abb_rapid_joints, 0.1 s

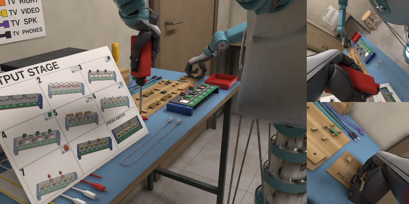R joints 58 50 -81 80 42 -33 42, 563 -313 3, 4 0 -100, 99 16 4, 7, tips 17 30 106, 18 61 108, 7 43 74. L joints 43 101 -42 133 118 -50 -58, 327 304 247, 17 3 -99, -18 98 0, 35, tips 2 -13 123, 22 -61 125, 3 -66 126. Torso joints 343. Base. Camera -214 893 453, 61 -70 -37, -76 -65 -1
T_ROB_R: MoveAbsJ [58.1,50.4,-81.1,80.0,41.7,-32.5,42.1], vmax, fine, tool0;
T_ROB_R: g_MoveTo 7.1;
T_ROB_R: Set_thumb [17.5,30.3,106.4];
T_ROB_R: Set_index [17.9,61.3,107.6];
T_ROB_R: Set_middle [6.6,43.5,73.6];
T_ROB_L: MoveAbsJ [42.6,100.7,-42.0,132.8,118.1,-49.8,-58.4], vmax, fine, tool0;
T_ROB_L: g_MoveTo 35.3;
T_ROB_L: Set_thumb [2.3,-13.5,122.8];
T_ROB_L: Set_index [22.1,-61.4,124.7];
T_ROB_L: Set_middle [3.2,-66.0,125.8];
Set_torso [342.8];
Set_base [0.0,0.0,0.0];

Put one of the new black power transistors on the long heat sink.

T_ROB_R: MoveAbsJ [58.1,50.3,-81.3,79.7,42.0,-32.5,41.8], vmax, fine, tool0;
T_ROB_R: g_MoveTo 0.0;
T_ROB_R: Set_thumb [18.5,35.8,103.2];
T_ROB_R: Set_index [19.0,55.5,104.5];
T_ROB_R: Set_middle [6.6,43.4,71.0];
T_ROB_L: MoveAbsJ [42.7,100.7,-41.7,132.9,118.1,-50.0,-58.1], vmax, fine, tool0;
T_ROB_L: g_MoveTo 20.0;
T_ROB_L: Set_thumb [7.4,-39.0,118.9];
T_ROB_L: Set_index [21.1,-49.2,120.0];
T_ROB_L: Set_middle [3.2,-56.7,122.3];
Set_base [-0.1,0.0,0.0];
